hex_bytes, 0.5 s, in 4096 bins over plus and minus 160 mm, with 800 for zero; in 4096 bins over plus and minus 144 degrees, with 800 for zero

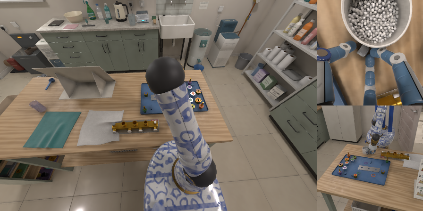R 110 687 359, 32 93 -21, -64 5 -77, 20, tips 0 -37 147, 8 4 147, -7 4 147. Base. Head -4 54. Camera 1588, 0 81 59, 100 0 0

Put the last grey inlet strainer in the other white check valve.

7FA8018328028017F9DD2800800800800800800800800800800800800800800
